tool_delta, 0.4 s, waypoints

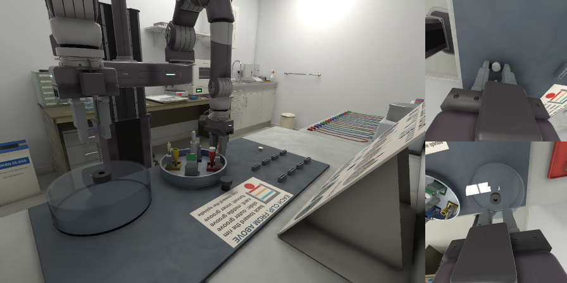R -226 128 383, 0 100 0, -70 0 -71, 28. L 27 281 677, 0 100 0, 71 0 -70, 31. Base. Camera 1129, 1 34 94, 100 -3 0

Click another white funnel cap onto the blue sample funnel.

R500500500 L499500500500500500479 B500500500
